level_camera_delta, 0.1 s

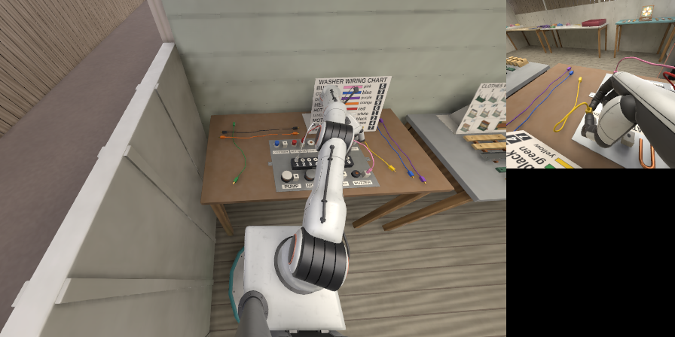R 579 687 668, 62 78 12, 19 0 -98, 1, tips 25 50 154, 26 80 157, 9 65 87, -15 62 77, -32 60 70. Base. Head 0 56. Camera 751, 0 83 55, 100 0 0

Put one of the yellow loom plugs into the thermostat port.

R500500500500500500499t501512494i502489494m500500501r500500500l501500501 B500500500
